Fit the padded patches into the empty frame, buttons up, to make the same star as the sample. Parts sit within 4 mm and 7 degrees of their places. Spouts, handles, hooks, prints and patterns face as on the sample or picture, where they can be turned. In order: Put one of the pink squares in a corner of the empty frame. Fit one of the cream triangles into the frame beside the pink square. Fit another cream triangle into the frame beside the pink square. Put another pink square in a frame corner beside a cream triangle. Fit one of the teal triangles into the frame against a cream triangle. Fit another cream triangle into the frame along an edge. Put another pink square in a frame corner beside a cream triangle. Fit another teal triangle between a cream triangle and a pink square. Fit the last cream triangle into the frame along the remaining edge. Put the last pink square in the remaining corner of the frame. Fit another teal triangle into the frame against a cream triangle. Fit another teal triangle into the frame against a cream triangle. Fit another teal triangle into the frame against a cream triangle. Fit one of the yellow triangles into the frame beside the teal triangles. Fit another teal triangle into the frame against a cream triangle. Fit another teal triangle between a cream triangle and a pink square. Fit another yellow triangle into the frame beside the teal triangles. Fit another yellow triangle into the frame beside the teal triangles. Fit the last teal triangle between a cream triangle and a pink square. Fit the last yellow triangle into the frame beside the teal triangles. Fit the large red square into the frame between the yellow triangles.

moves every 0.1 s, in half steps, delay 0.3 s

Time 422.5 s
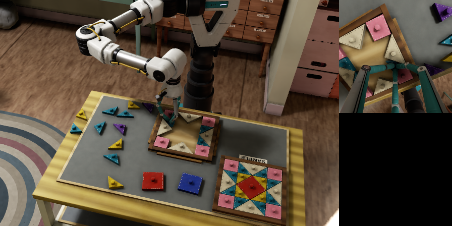C543 R515784542501600500465500594005t500490699i506505700m493503700e436717582

Rt500496500i505501499m497503499
Rt500493501i508503500m493505500
Rt500494500i508504500m493505499
Rt500496500i506503500m494504500
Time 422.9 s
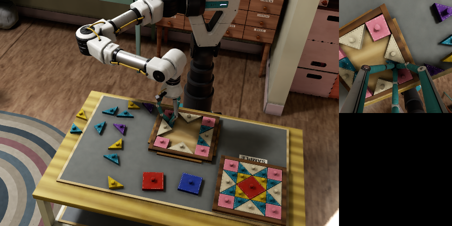C543 R515784542501600500465500594007t500489699i507505699m492504700e436717582

Ri502501500m498501500
Ri499500500
R503490504m501499500
R501478504i499499500
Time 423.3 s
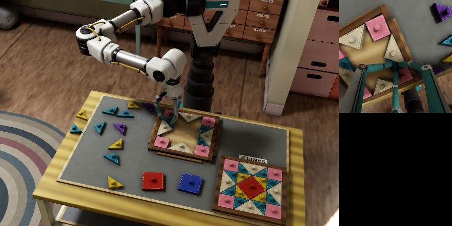C543 R515784542501600500465500594025t500482699i517510699m484509699e436717582

R484464500500506498500
R453454498501516496500t500501500
R416456493501526494500
R384462489503532494500
